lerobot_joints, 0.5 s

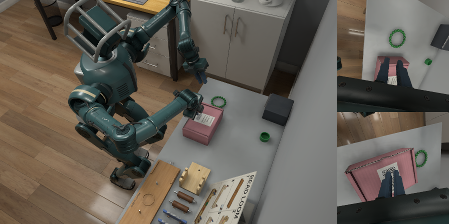R joints 108 29 -102 97 -67 60 71, 473 -9 113, 6 43 -90, 14 89 44, 6. L joints 127 45 -112 121 -88 71 -24, 452 154 154, 42 -6 -91, 90 -12 42, 17. Torso joints 264. Base. Camera 692 -789 1127, -27 57 -78, 93 35 -6
{"right_j1.pos": 107.8, "right_j2.pos": 29.3, "right_j3.pos": -102.0, "right_j4.pos": 97.0, "right_j5.pos": -66.8, "right_j6.pos": 60.5, "right_j7.pos": 71.5, "right_grip.pos": 5, "left_j1.pos": 127.0, "left_j2.pos": 45.4, "left_j3.pos": -111.8, "left_j4.pos": 120.5, "left_j5.pos": -88.0, "left_j6.pos": 71.4, "left_j7.pos": -24.0, "left_grip.pos": 16, "t1.pos": 264.4, "forward.pos": 0.0, "left.pos": 0.0, "turn_left.pos": 0.0}

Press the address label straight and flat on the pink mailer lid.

{"right_j1.pos": 113.8, "right_j2.pos": 47.3, "right_j3.pos": -99.8, "right_j4.pos": 109.0, "right_j5.pos": -62.7, "right_j6.pos": 68.2, "right_j7.pos": 67.8, "right_grip.pos": 62, "left_j1.pos": 126.9, "left_j2.pos": 45.5, "left_j3.pos": -111.8, "left_j4.pos": 120.6, "left_j5.pos": -88.1, "left_j6.pos": 71.3, "left_j7.pos": -24.0, "left_grip.pos": 63, "t1.pos": 265.0, "forward.pos": 0.2, "left.pos": 0.1, "turn_left.pos": 0.0}
